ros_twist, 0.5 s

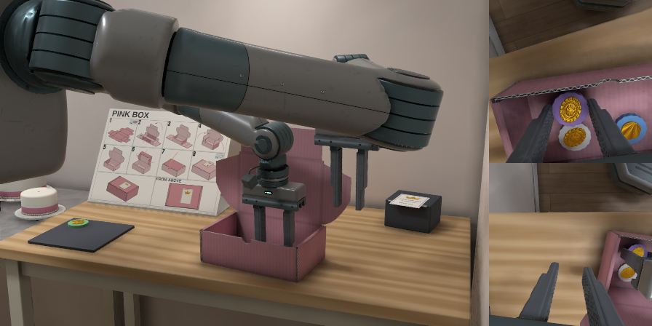R 637 -301 175, 7 2 -100, -23 97 0, 36. L 596 -145 33, 7 2 -100, -24 97 0, 52. Base. Camera -368 -933 529, 72 66 -23, 67 -74 0

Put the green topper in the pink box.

right_twist: {linear: {x: 0.000, y: 0.000, z: 0.000}, angular: {x: 0.00, y: 0.00, z: 0.00}}
right_gripper: {position: 0.036}
left_twist: {linear: {x: 0.001, y: 0.000, z: -0.016}, angular: {x: 0.00, y: 0.00, z: -0.02}}
left_gripper: {position: 0.064}
cmd_vel: {linear: {x: 0.000, y: 0.000}, angular: {z: 0.000}}
